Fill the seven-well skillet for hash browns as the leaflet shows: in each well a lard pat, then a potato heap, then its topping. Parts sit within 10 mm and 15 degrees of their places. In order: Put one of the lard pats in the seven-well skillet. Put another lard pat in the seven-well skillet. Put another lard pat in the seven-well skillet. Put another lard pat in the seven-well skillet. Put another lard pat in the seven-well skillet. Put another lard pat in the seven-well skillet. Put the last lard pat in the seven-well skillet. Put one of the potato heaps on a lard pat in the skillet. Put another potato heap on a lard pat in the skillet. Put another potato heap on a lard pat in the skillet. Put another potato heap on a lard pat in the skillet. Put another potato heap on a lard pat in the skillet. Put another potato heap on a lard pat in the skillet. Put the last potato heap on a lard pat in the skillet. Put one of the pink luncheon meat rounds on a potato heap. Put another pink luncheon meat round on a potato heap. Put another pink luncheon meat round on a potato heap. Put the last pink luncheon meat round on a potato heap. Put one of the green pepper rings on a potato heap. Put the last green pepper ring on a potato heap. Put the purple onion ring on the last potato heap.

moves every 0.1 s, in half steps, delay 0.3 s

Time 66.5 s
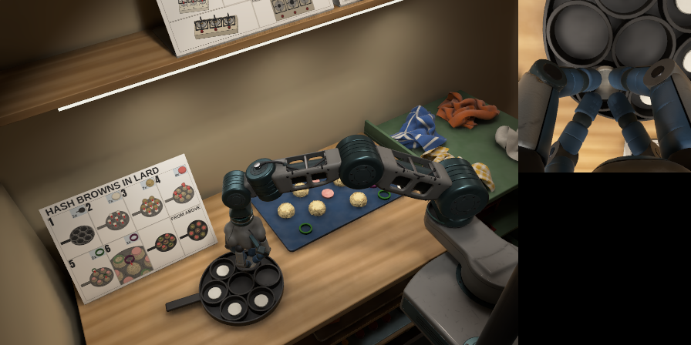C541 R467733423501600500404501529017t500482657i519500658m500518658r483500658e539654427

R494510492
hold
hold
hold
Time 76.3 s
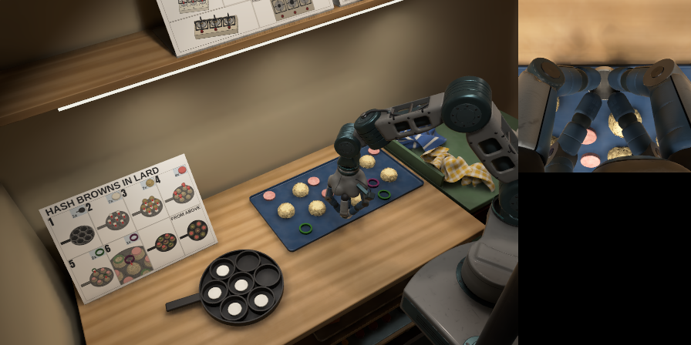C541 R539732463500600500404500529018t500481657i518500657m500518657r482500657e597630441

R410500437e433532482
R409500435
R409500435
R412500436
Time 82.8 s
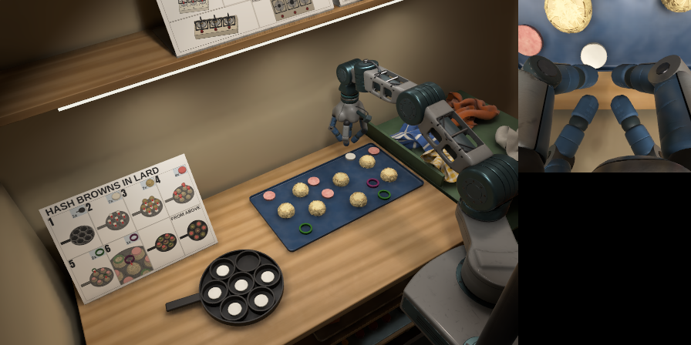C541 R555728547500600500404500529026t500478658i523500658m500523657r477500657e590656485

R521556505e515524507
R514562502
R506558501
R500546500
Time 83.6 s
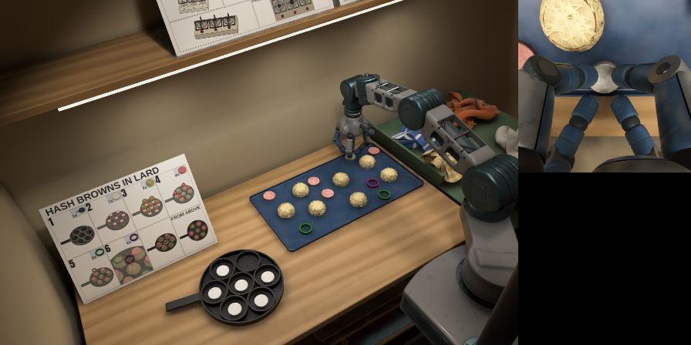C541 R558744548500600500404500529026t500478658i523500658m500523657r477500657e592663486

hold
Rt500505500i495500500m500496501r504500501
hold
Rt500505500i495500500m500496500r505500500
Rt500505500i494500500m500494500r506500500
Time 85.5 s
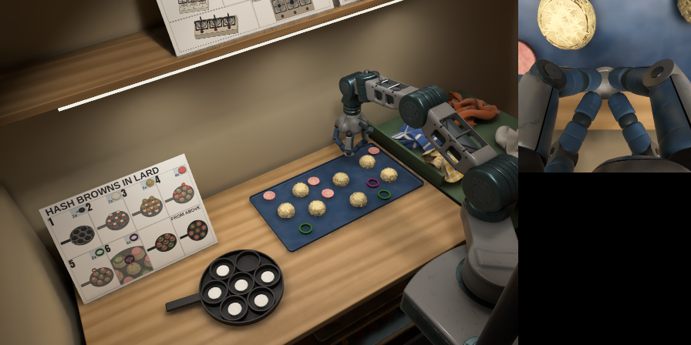C541 R556738545500600500404500529017t500483657i519500658m500519658r482500658e592659485

R434494419
R434498419
R434500419
R433500418e471492464
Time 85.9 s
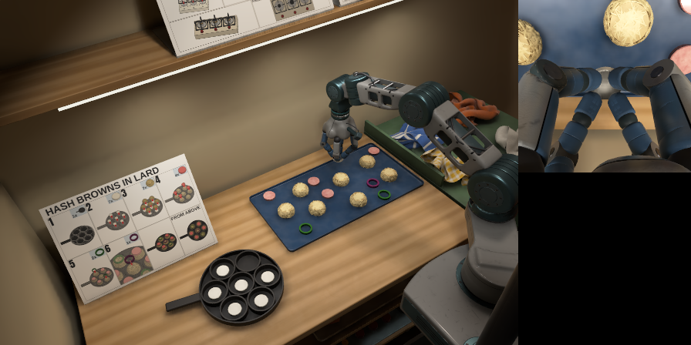C541 R543732529500600501404500529017t500483657i519500658m500519658r482500658e589651476

R433500418e471496464
R436498418
R434500419
R433500418
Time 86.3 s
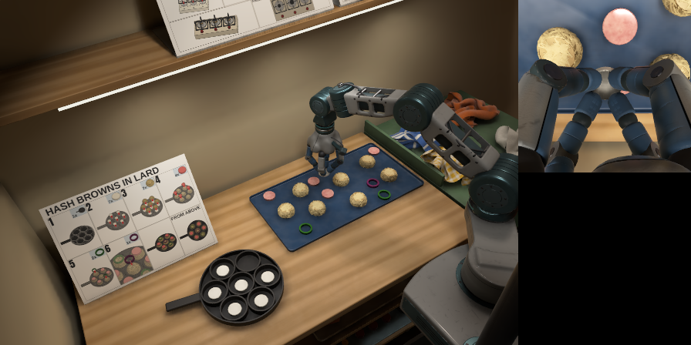C541 R528732511500600500404500529017t500483657i519500658m500519658r482500658e583648467

R433500418
R434500419
R434500419e461510466
R434500419
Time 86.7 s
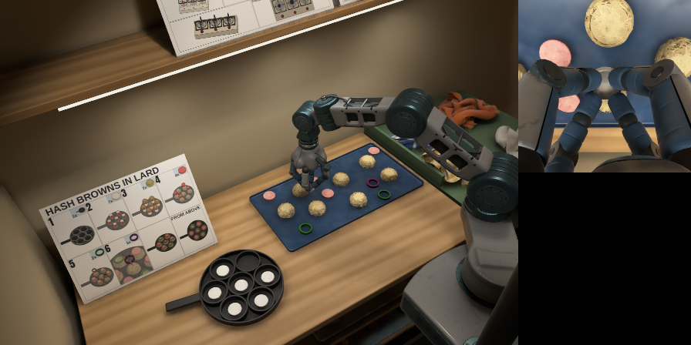C541 R514732494500600500404500529017t500483657i519500658m500519658r482500658e575646460

R436500418
R434500419
R434500419
R434498419
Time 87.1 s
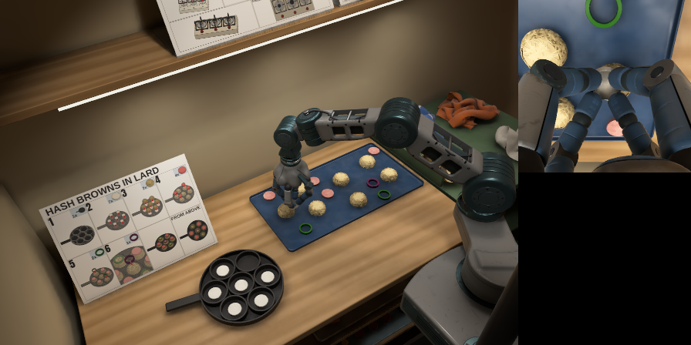C541 R500732476500600500404500529017t500483657i519500658m500519658r482500658e566648452

R434500419
R433500418
R434502419e449524460
R437502420
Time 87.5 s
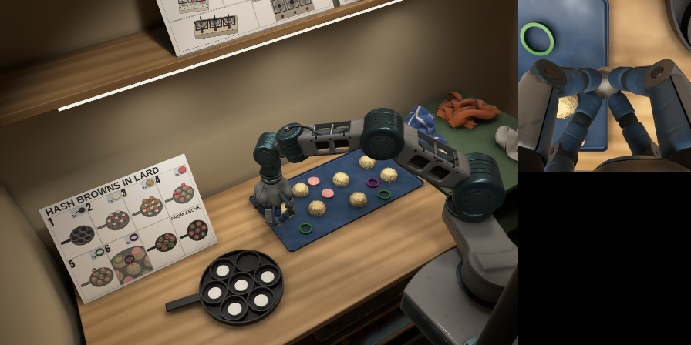C541 R486732458500600500404500529017t500483657i519500658m500519658r482500658e556649445

R444508429
R453514442
R469518463
R482514478
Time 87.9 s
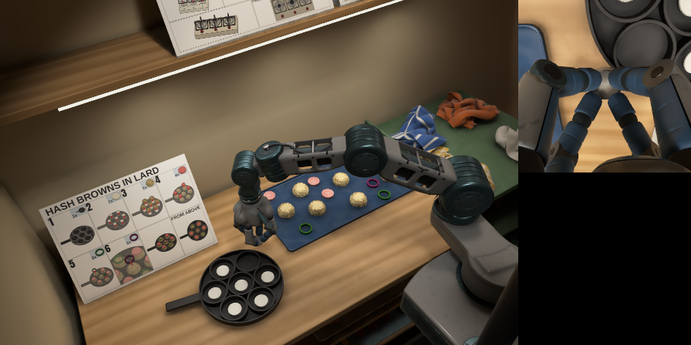C541 R472733441500600500404500529017t500483657i519500658m500519658r482500658e544653436

R493508490
hold
hold
hold
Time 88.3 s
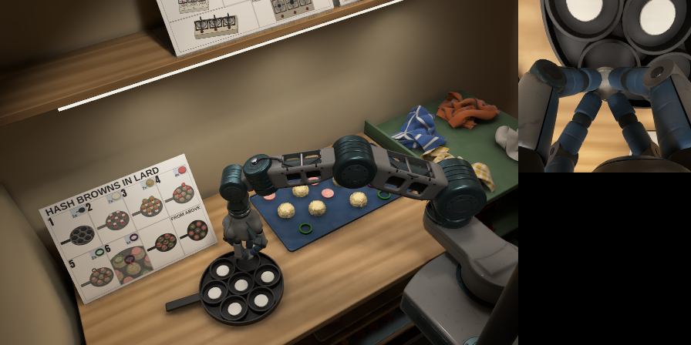C541 R466736434500600500404500529017t500483657i519500658m500519658r482500658e537657431

R498516497
R495530496
R496538498
R500536500
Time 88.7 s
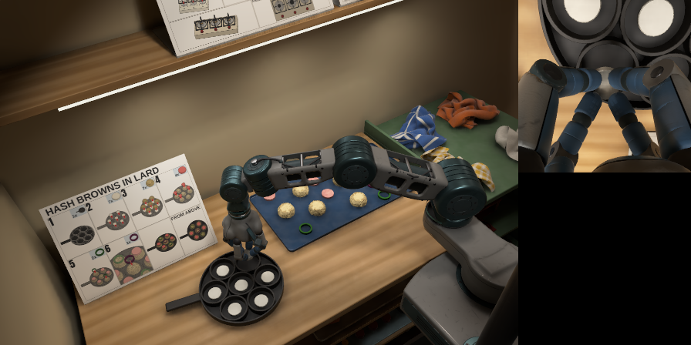C541 R466736434500600500404500529017t500483657i519500658m500519658r482500658e537657431

R502526499
R500516500
Rt500504498i494500497m500494497r506500497
Rt500500499i499500498m500499498r501500498
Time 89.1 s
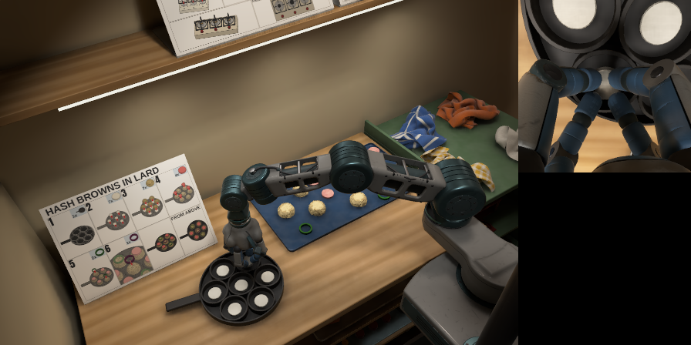C541 R465744433500600500404500529017t500483657i519500658m500519658r482500658e535660430

Rt500497500i502500499m500502499r497500499
Rt500496500m500502500
Ri502500500r497500500
Rt500499500
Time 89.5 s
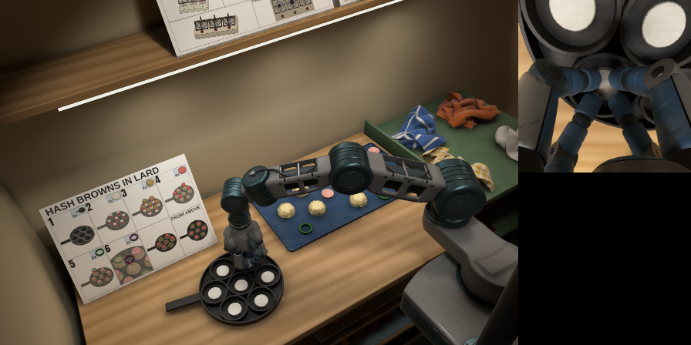C541 R465746433500600500404500529018t500482657i519500657m500519657r482500657e535661430

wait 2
R500488500
R500474500t500494500i507500500m500507500r494500500
R502454503t500482500i519500500m500519500r482500500e510488503
R508438511t500480500i520500500m500520500r480500500
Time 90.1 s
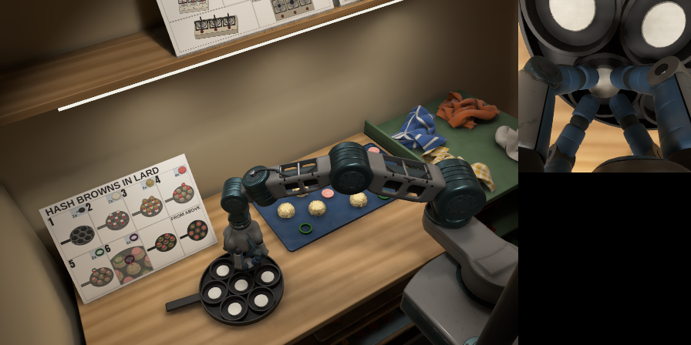C541 R465745433500600500404500529022t500479657i521500657m500520657r479500657e535661430

R520428535m500515500
R535430559i507500500
R547446579
R552466589
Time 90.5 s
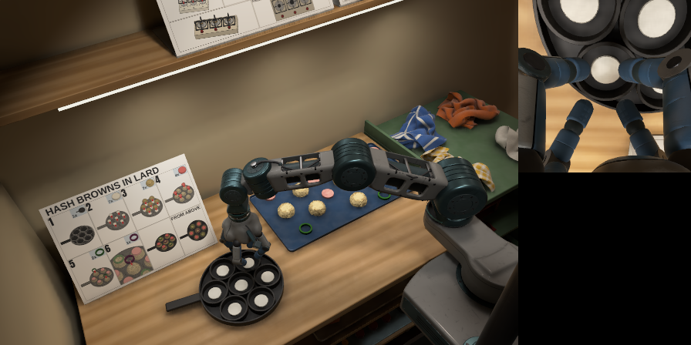C541 R466736434500600500404500529052t500464657i535500657m500535658r466500657e537658431

R554482592
R554492595
R555498596e538500546
R552502596
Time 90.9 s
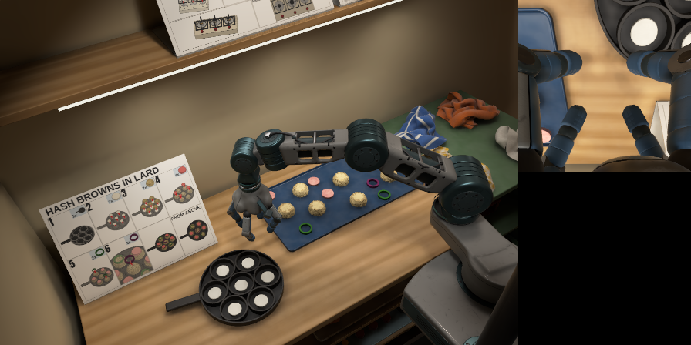C541 R475725450499600500404499529065t500458657i542500657m500542658r458500657e546650439

R544508582
R535512566
R523514545
R514512529
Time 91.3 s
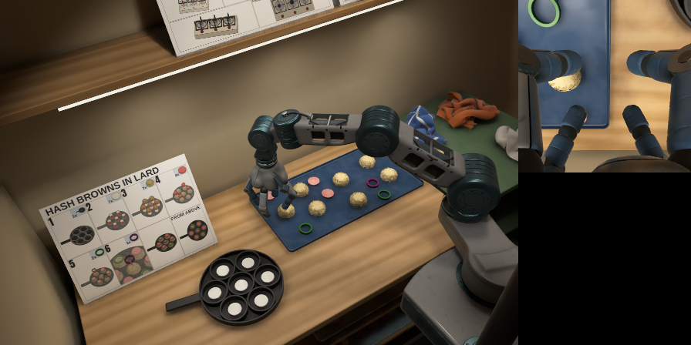C541 R486724470500600500404500529065t500458657i542500657m500542658r458500657e555649449

R507508513
hold
hold
R500498500
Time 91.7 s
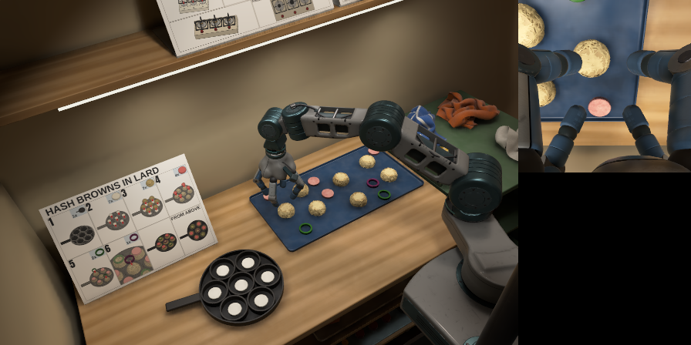C541 R492726481500600500404500529065t500458657i542500657m500542658r458500657e558650454

hold
hold
R509518506
R518538512
R518556512
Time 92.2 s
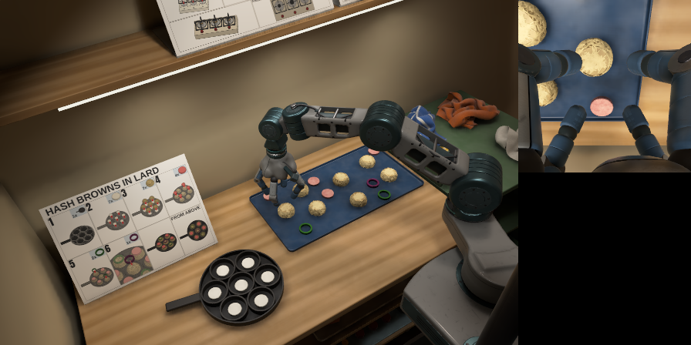C541 R492727481500600500404500529065t500458657i542500657m500542658r458500657e558650454

R512564506
R504560502
R503548500e498526504
R500530500
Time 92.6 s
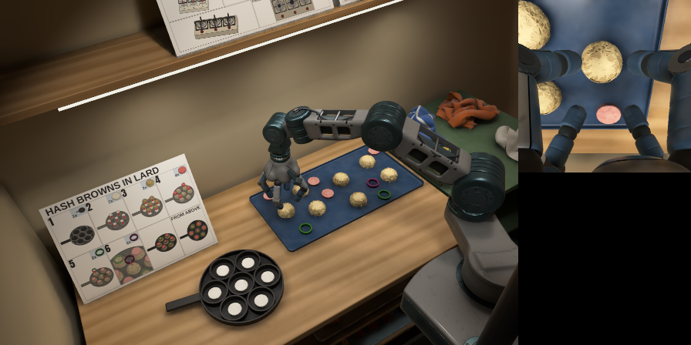C541 R495734483500600500404500529065t500458657i542500657m500542658r458500657e559652455

R500516500
hold
hold
hold
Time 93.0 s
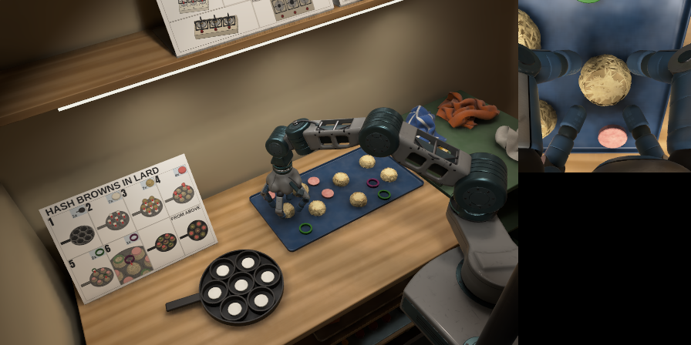C541 R496744483500600500404500529065t500458657i542500657m500542658r458500657e558656456

Rt500511500i489500500m500488500r511500500
hold
Rt500512500i488500500m500487500r512500500
Rt500502499i497500499m500496498r503500499
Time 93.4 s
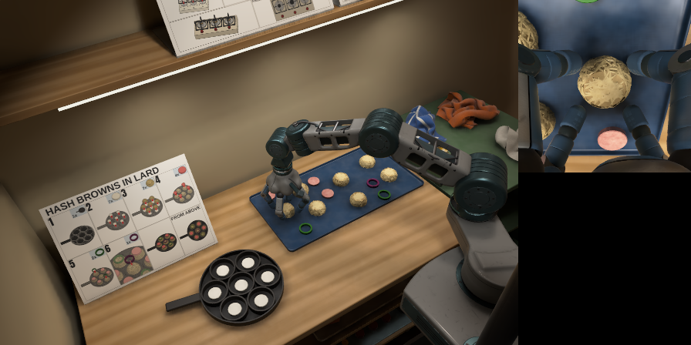C541 R495745483500600500404500529064t500458657i542500657m500542658r458500657e558657456

Rt500504498i493500497m500493497r505500498
Rt500507497i488500495m500487495r510500496
Rt500508497i488500495m500487495r511500496
hold
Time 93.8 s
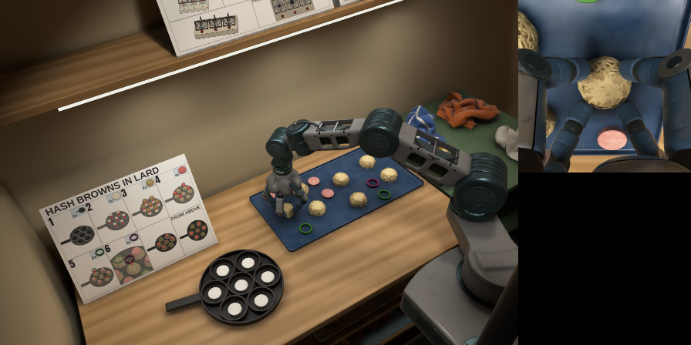C541 R495745483500600500404500529045t500468657i533500658m500532658r468500657e558657456

hold
R500492500
R500480500
R498460494
R494446485
R482442461
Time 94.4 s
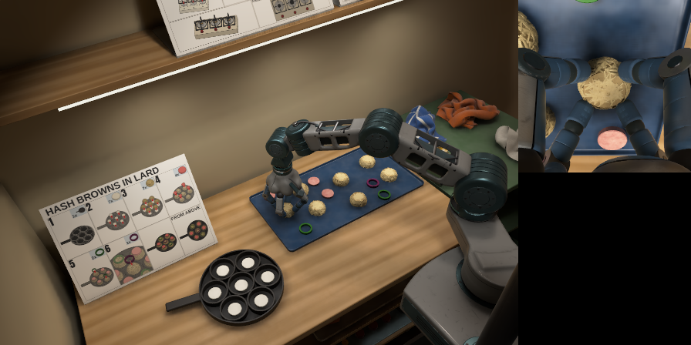C541 R495745483500600500404500529043t500469657i531500656m500530657r470500657e558656456

R472448437
R466462419
R461476412
R460488410
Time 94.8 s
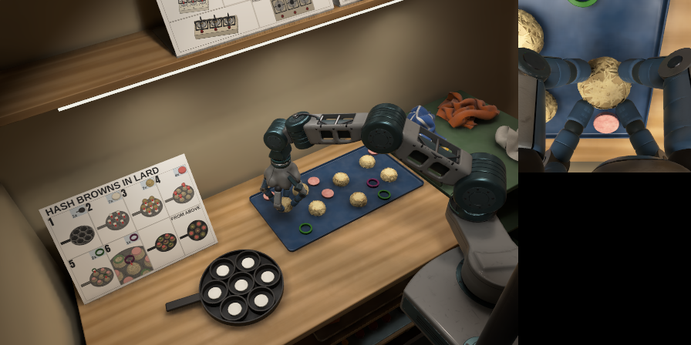C541 R494734479500600500404500529043t500469657i531500656m500530657r470500657e559651453

R459496409e472504458
R460500408e472508458
R462500409e468510459
R462500409
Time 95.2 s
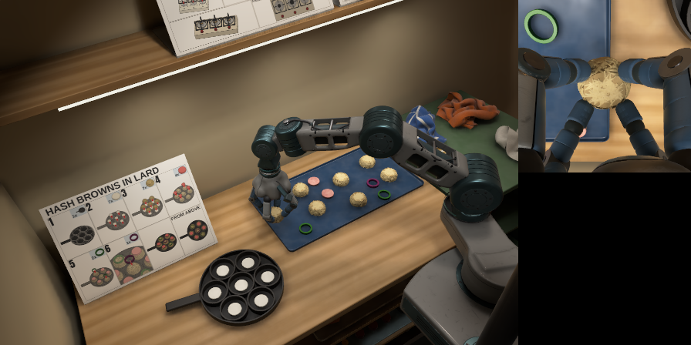C541 R486729461500600500404500529043t500469657i531500656m500530657r470500657e554648444

R459500409
R459500409
R460500410
R462500409
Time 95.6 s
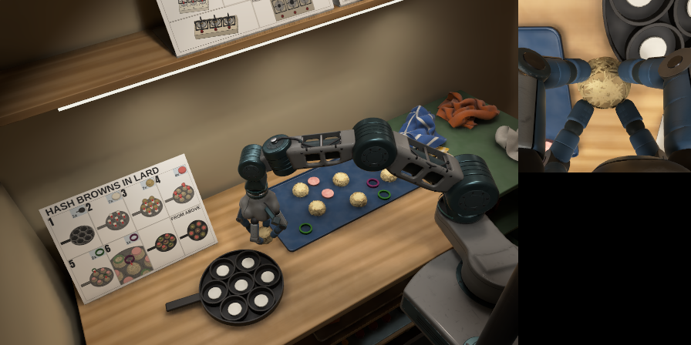C541 R477729441500600500404500529043t500469657i531500656m500530657r470500657e548650435

R460498408
R460500410
R461504412e461524449
R465510421
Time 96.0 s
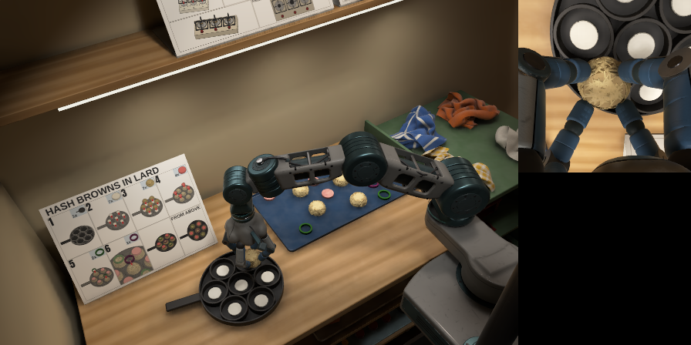C541 R468729422500600500404500529043t500469657i531500656m500530657r470500657e539652425

R472516434
R480518455
R488518474
hold
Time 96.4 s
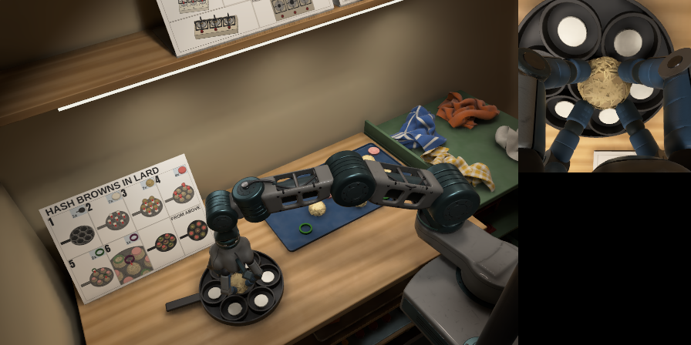C541 R460730403500600500404500529043t500469657i531500656m500530657r470500657e531656414

R499502498
hold
hold
R499516496
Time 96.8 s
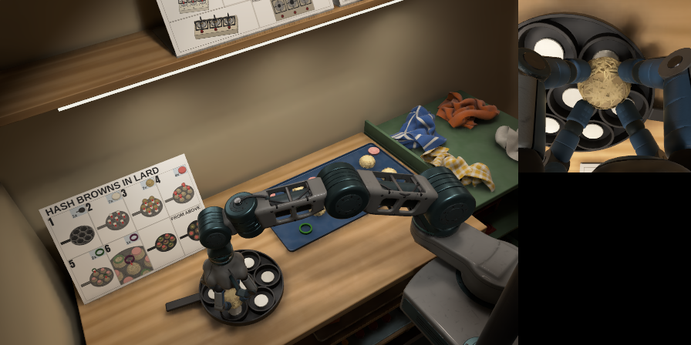C541 R457733396500600500404500529043t500469657i531500656m500530657r470500657e527659410

R498532494
R498538494
R499536498
R501526502i489499496r510499496
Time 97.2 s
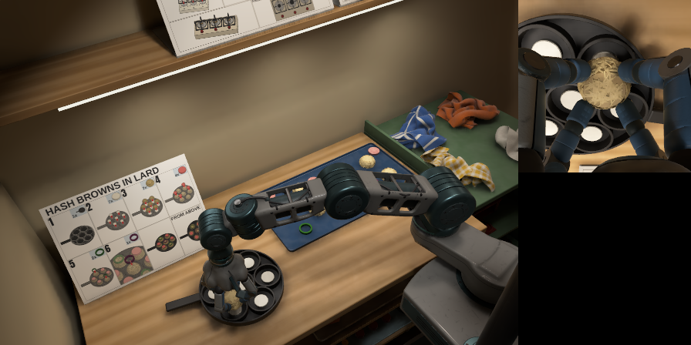C541 R457735396500600500404500529043t500469657i531500656m500530657r470500657e527659410

R500514503t500505498i492499497m500491497r508499497
R500506500t500502499i497500499m500497499r503500499
Rt500499500i501500500m500501500r499500500
Rt500497500i503500500m500503500r497500500
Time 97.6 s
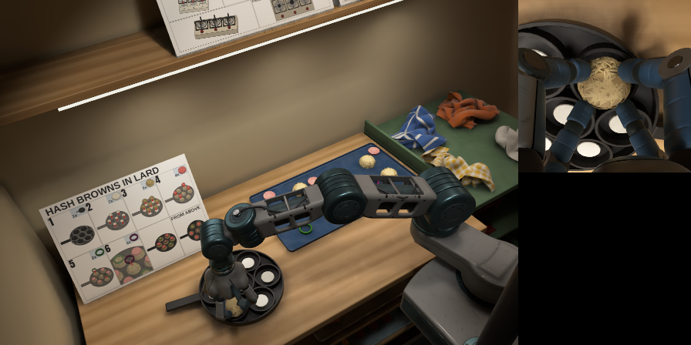C541 R457742395500600500404500529043t500469657i531500656m500530657r470500656e526662409

Rt500496500i503500500m500503500r496500500
hold
Ri502500500m500503500r497500500
Ri502500500m500503500r497500500
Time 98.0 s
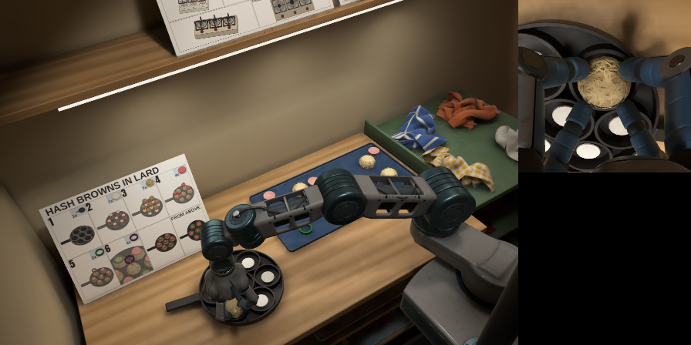C541 R457742395500600500404500529047t500467657i533500657m500533657r468500657e526663409

Rt500499501i502500501m500503500r498500501
Rr498500501
Rt500499501
Ri501500500
hold
R500498500
R501488502
R501474502t500495500i505500500m500505500r495500500
R505454506
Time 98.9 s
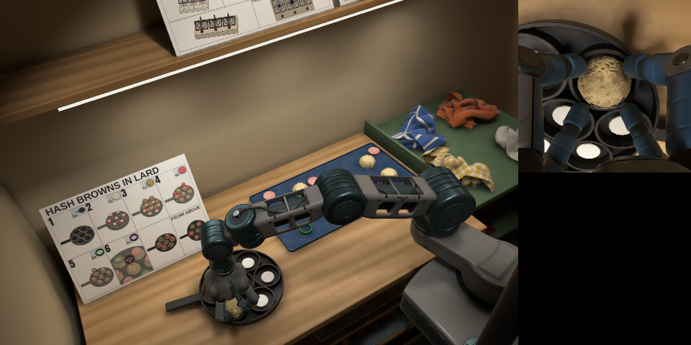C541 R457742395500600500404500529056t500463658i537500657m500537657r463500658e526663409

R511440515e517478513
R528436539
R546442563
R559458581
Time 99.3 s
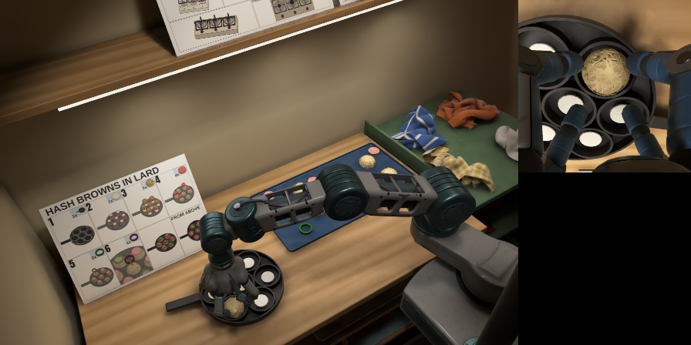C541 R457735396500600500404500529064t500458658i541500658m500541657r459500658e527660410

R563474588
R566488591
R566496591
R564500592
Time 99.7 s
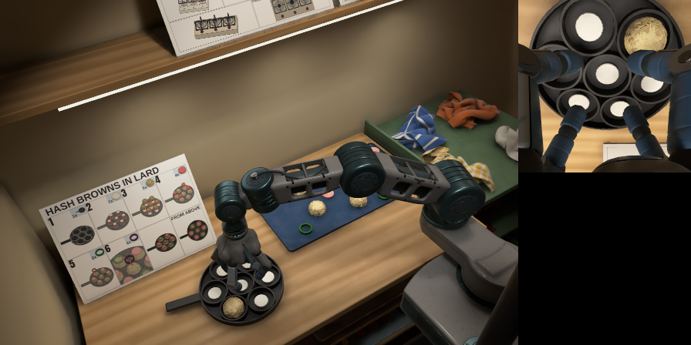C541 R467725410499600500404499529065t500458658i542500658m500542657r458500658e537652418

R564500592e558482547
R564498592e554488545
R564498592
R563500590
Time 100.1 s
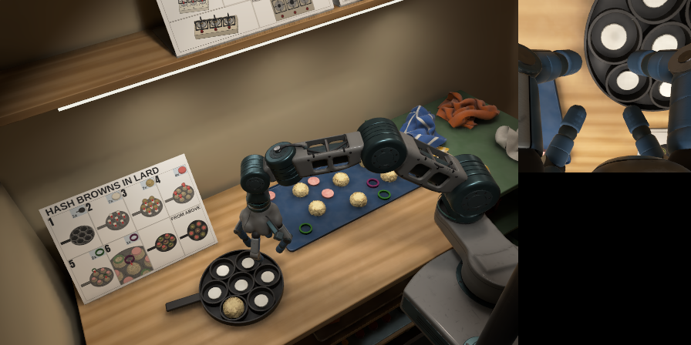C541 R481724430499600500404499529065t500458658i542500658m500542657r458500658e551645429

R561500592
R562500593
R562500593
R564500592
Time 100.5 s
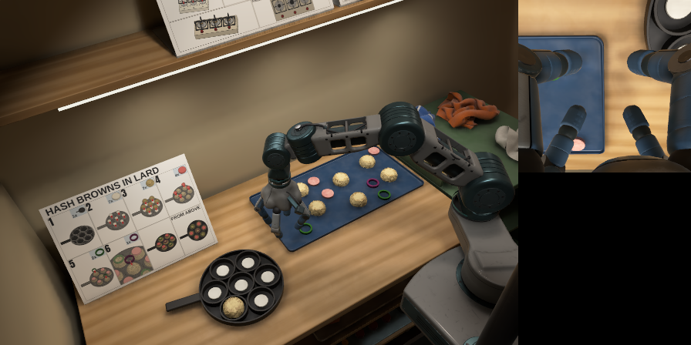C541 R495724450500600500404500529065t500458658i542500658m500542657r458500658e563642438

R561502592e539500536
R552506579e532508531
R542512561
R528514542
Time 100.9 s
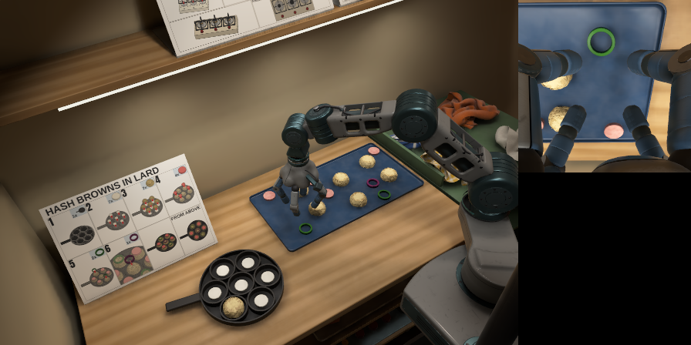C541 R508724470500600500404500529065t500458658i542500658m500542657r458500658e573639446

R517514527
hold
R502502503
hold
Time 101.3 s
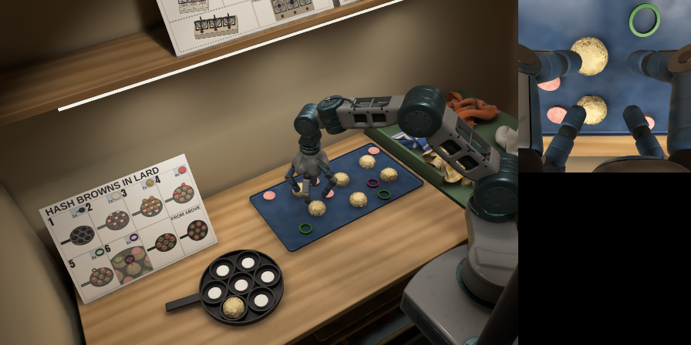C541 R516726482500600500404500529065t500458658i542500658m500542657r458500658e579640452

hold
R510518503
R521538505
R521556505
R514562505
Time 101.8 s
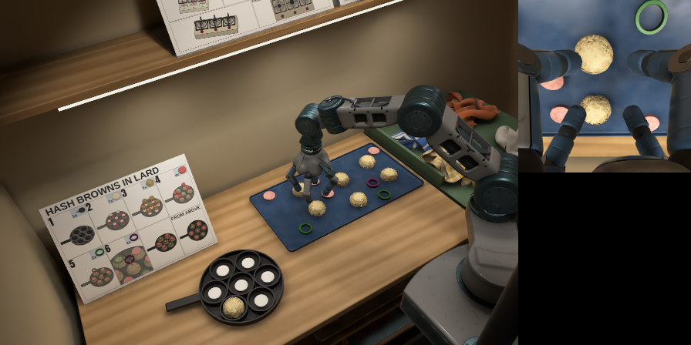C541 R517727483500600500404500529065t500458658i542500658m500542657r458500658e579641453

R506558501
R503546500
R500530500
R500518500
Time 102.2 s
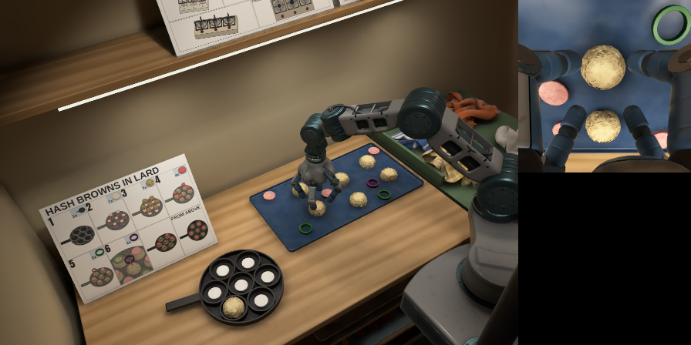C541 R521738484500600500404500529065t500458658i542500658m500542657r458500658e580643454

hold
hold
hold
Rt500513500i488500500m500488500r512500500
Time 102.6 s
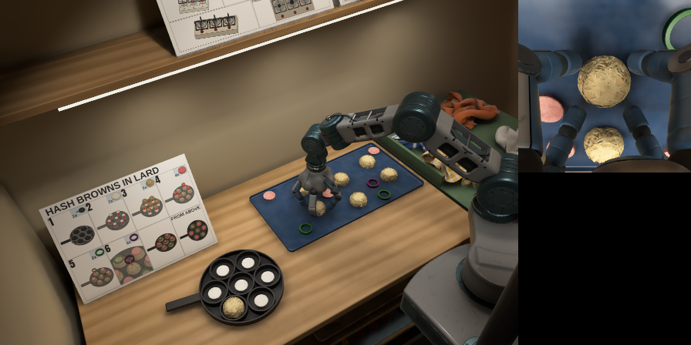C541 R521745484500600500404500529065t500458658i542500658m500542657r458500658e578646455

hold
Rt500513500i488500500m500488500r513500500
Ri495500500m500495500r506500500
Rt500503499i497500499m500497499r502500499
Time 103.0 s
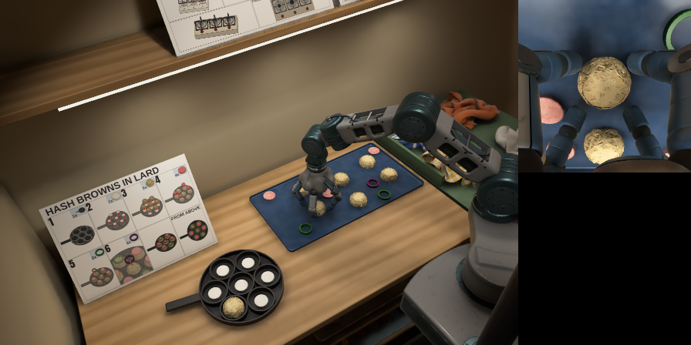C541 R521745484500600500404500529061t500460658i540500658m500540657r460500658e578646455

Rt500506497i492500497m500491497r507500497
Rt500510495i486500494m500486494r513500494
Rt500511495i485500494m500484494r514500494
Rt500510496
hold
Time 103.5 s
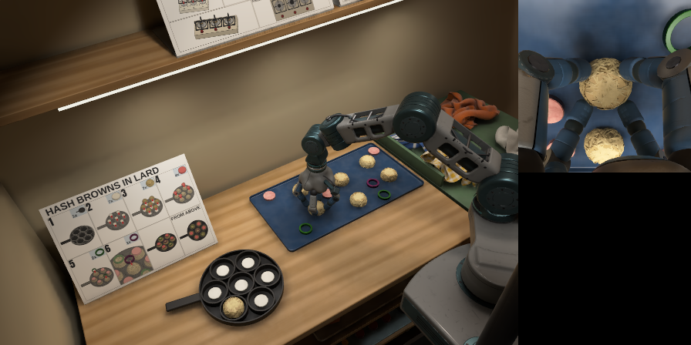C541 R521745484500600500404500529045t500469658i532500658m500533658r469500658e578646455

hold
R500492500
R500480500
R495460496
R489446488e509488489
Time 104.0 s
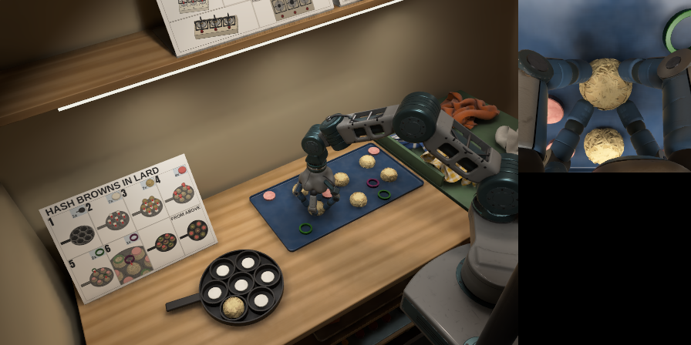C541 R521745484500600500404500529043t500470657i531500657m500532658r470500657e578646455

R469442471e493490483
R449448450
R433464438
R429478433
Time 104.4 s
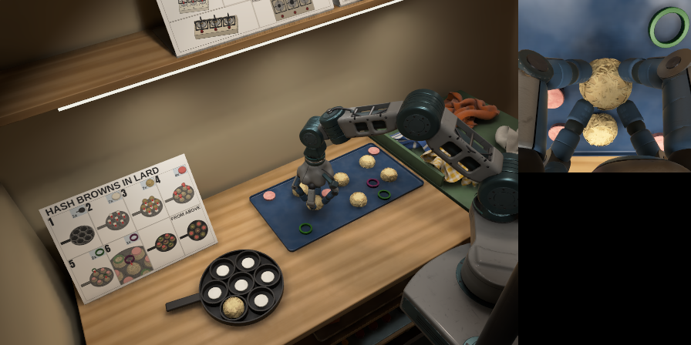C541 R519736482500600500404500529043t500470657i531500657m500532658r470500657e579644453

R430490430
R427496429
R427498429
R427500429
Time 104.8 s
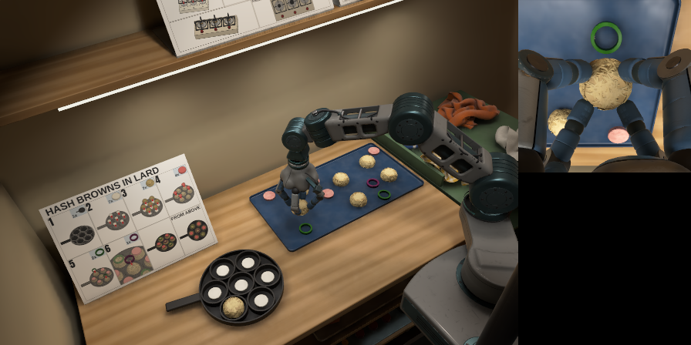C541 R505729469500600500404500529043t500470657i531500657m500532658r470500657e572642448

R427500429e443526469
R427500429
R427500429
R427500429
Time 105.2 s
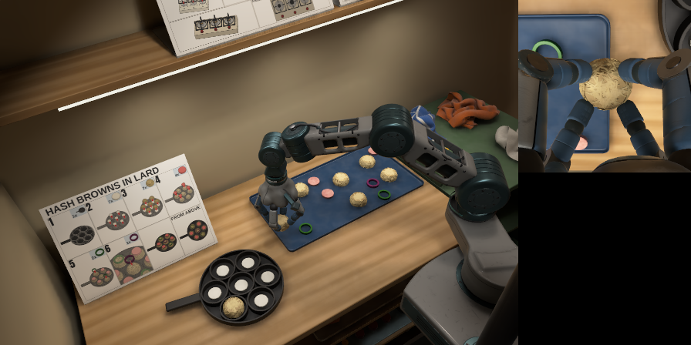C541 R489729453500600500404500529043t500470657i531500657m500532658r470500657e560645442

R427500429
R427500429
R427500429
R427500429i486501495m501484494r512501496
